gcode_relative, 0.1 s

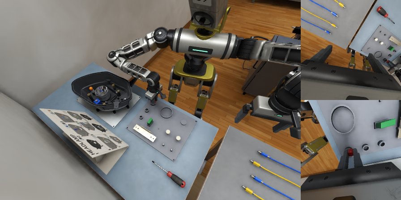R 284 -201 83, -1 0 -100, 94 -33 -1, 16. L 459 240 366, 0 0 -100, 0 -100 0, 110. Base. Camera 763 -15 836, -52 -23 -82, -32 94 -7

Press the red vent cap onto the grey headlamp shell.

T1 G91 G1 X6.3 Y-17.5 Z21.7 A0.0 B0.0 C0.0 S0.0
